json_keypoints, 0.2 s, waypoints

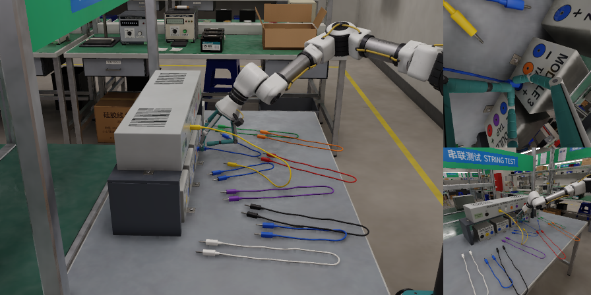R 812 -284 822, 58 0 -82, 82 -1 58, 16, tips 0 -16 168, 9 -9 193, -9 -9 193. Base. Camera 674 1190 1460, 4 -92 -40, -100 -4 0
{"arm": {"points": [742.9, -284.2, 920.4, 797.5, -284.2, 812.0, 826.7, -284.5, 832.6], "thumb": [0.0, -16.4, 167.6], "index": [9.1, -9.4, 192.6], "middle": [-9.5, -9.2, 192.8]}, "base": [0.0, 0.0, 0.000]}

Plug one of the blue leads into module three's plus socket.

{"arm": {"points": [747.1, -284.6, 921.3, 800.4, -284.5, 812.0, 833.4, -284.9, 835.5], "thumb": [0.0, -16.2, 167.8], "index": [-15.7, -6.6, 184.4], "middle": [15.7, -6.3, 184.3]}, "base": [0.2, 0.0, 0.000]}
